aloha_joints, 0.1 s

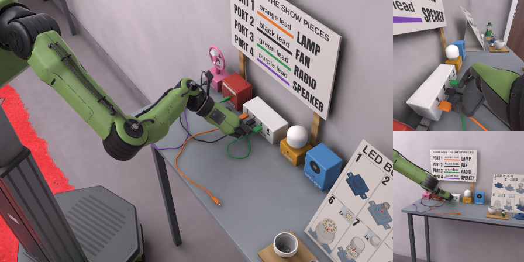R joints -20 58 102 -77 150, 394 -580 33, 59 -26 -77, -38 -93 2, 8, tips 17 30 106, 18 65 108, 6 42 72, -10 40 63. Torso joints 750. Base. Camera -459 -1115 1127, 51 44 -74, 58 -81 -8
[-0.353, 1.010, 1.789, -1.337, 2.620, 0.09, 0.017, 0.030, 0.106, 0.018, 0.065, 0.108, 0.006, 0.042, 0.072, -0.010, 0.040, 0.063, 0.750, 0.000, 0.000, 0.000]

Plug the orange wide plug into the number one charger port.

[-0.437, 1.073, 1.911, -1.505, 2.749, 0.16, 0.017, 0.027, 0.106, 0.017, 0.068, 0.108, 0.006, 0.044, 0.074, -0.010, 0.041, 0.067, 0.749, 0.000, 0.000, -0.001]
